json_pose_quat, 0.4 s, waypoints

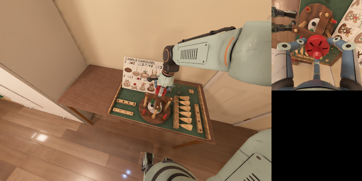R 412 156 283, 2 -1 -100, 99 -15 2, 63, tips 0 -38 146, 35 20 146, -34 20 146. Base. Camera 43 228 744, 57 15 -81, 25 -97 0
{"arm": {"position": [0.412, 0.156, 0.283], "rotation": [0.009, 0.760, 0.650, 0.005], "gripper": 0.063, "thumb": [0.000, -0.038, 0.146], "index": [0.035, 0.020, 0.146], "middle": [-0.034, 0.020, 0.146]}, "base": [0.000, 0.000, 0.000]}

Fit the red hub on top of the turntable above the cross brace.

{"arm": {"position": [0.412, 0.156, 0.278], "gripper": 0.048, "thumb": [0.000, -0.027, 0.144], "index": [0.021, 0.012, 0.143], "middle": [-0.019, 0.013, 0.142]}}
